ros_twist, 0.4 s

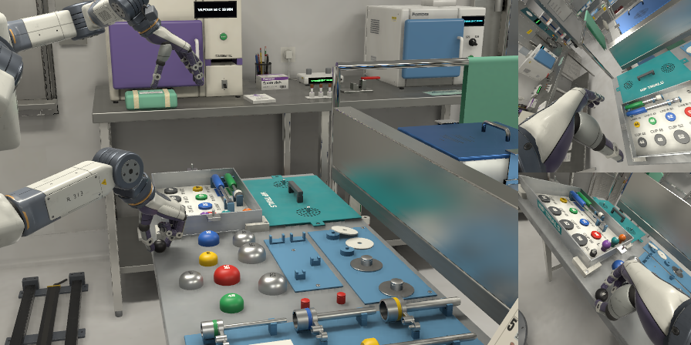R 348 -290 18, -3 17 -99, 98 18 0, 12, tips 15 26 124, 16 63 125, 6 43 72, -9 40 63, -21 39 57. L 520 31 293, 0 0 -100, -100 0 0, 96, tips 15 12 123, 21 -106 124, 4 -106 125, -13 -107 122, -28 -104 102. Base. Camera -30 -1433 526, 45 85 -29, 88 -47 -1

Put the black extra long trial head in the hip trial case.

right_twist: {linear: {x: 0.001, y: -0.001, z: 0.018}, angular: {x: 0.00, y: 0.00, z: 0.00}}
right_gripper: {position: 0.000}
right_thumb: {thumb_x: -0.002, thumb_y: 0.003, thumb_z: 0.000}
right_index: {index_x: -0.001, index_y: -0.001, index_z: -0.003}
right_middle: {middle_x: 0.000, middle_y: 0.000, middle_z: -0.011}
right_ring: {ring_x: 0.000, ring_y: 0.000, ring_z: -0.011}
right_little: {little_x: 0.000, little_y: 0.001, little_z: -0.007}
left_twist: {linear: {x: 0.000, y: 0.000, z: 0.000}, angular: {x: 0.00, y: 0.00, z: 0.00}}
left_gripper: {position: 0.096}
left_thumb: {thumb_x: 0.000, thumb_y: 0.000, thumb_z: 0.000}
left_index: {index_x: 0.000, index_y: 0.000, index_z: 0.000}
left_middle: {middle_x: 0.000, middle_y: 0.000, middle_z: 0.000}
left_ring: {ring_x: 0.000, ring_y: 0.000, ring_z: 0.000}
left_little: {little_x: 0.000, little_y: 0.000, little_z: 0.000}
cmd_vel: {linear: {x: 0.000, y: 0.000}, angular: {z: 0.000}}
